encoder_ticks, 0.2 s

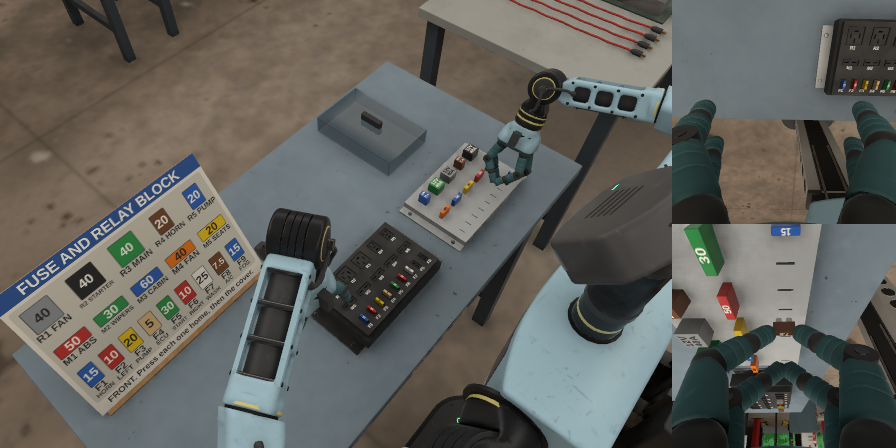R joints 57 102 -66 112 -59 76 5, 351 -383 82, 0 45 -89, -100 1 0, 13, tips 18 -14 130, 19 15 131, -19 5 128, -19 -5 128. L joints 121 57 -92 117 -64 103 -27, 379 201 254, 0 0 -100, 0 -100 0, 112, tips 19 66 131, 19 -66 131, -19 -66 131, -19 66 131. Torso joints 696. Base. Camera 96 441 1026, 39 -42 -82, -75 -66 -2
2693,3211,1301,3318,1371,2913,2109,13,18,-14,130,19,15,131,-19,5,128,-19,-5,128,3428,2695,996,3374,1324,3223,1735,112,19,66,131,19,-66,131,-19,-66,131,-19,66,131,696,0,0,2048

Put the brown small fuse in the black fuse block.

2696,3168,1344,3418,1341,2891,2260,0,18,1,124,19,-9,119,-19,-9,120,-19,9,120,3428,2695,996,3374,1324,3223,1735,112,19,66,131,19,-66,131,-19,-66,131,-19,66,131,696,0,0,2048
